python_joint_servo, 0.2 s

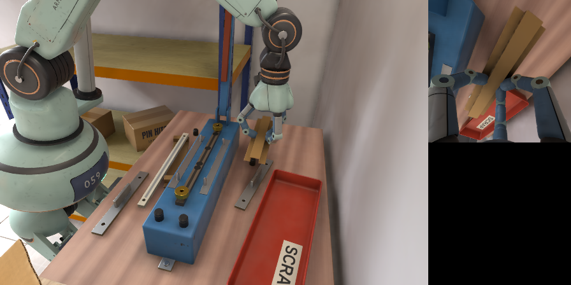R joints -12 25 92 -3 53 11, 496 105 85, -1 0 -100, 100 4 -1, 14, tips 0 -29 132, 9 5 130, -4 5 131. Torso joints 208. Base. Camera 570 -490 453, -28 79 -54, 94 33 1
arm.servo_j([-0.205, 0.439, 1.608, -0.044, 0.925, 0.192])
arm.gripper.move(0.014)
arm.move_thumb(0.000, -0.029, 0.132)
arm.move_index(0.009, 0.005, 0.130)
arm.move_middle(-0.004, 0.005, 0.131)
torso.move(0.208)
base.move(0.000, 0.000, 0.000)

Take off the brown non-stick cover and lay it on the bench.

arm.servo_j([-0.263, 0.546, 1.461, -0.048, 0.958, 0.256])
arm.gripper.move(0.000)
arm.move_thumb(0.000, -0.024, 0.130)
arm.move_index(0.003, 0.001, 0.125)
arm.move_middle(0.002, -0.001, 0.124)
